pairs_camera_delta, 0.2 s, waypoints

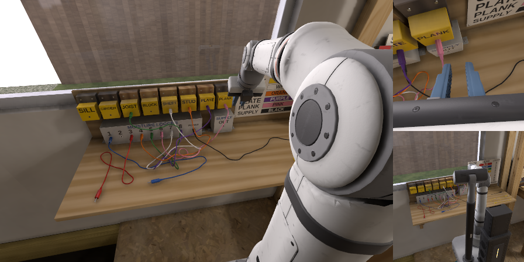R 157 -108 653, -1 37 93, 100 0 1, 20. Base. Head -9 38. Camera 512, 0 -79 -61

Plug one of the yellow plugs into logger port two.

position x=+59 y=+11 z=-20 rotation rx=-0.5 ry=+9.0 rz=+6.3 | base forward=+0 left=+0 turn_left=+0.0
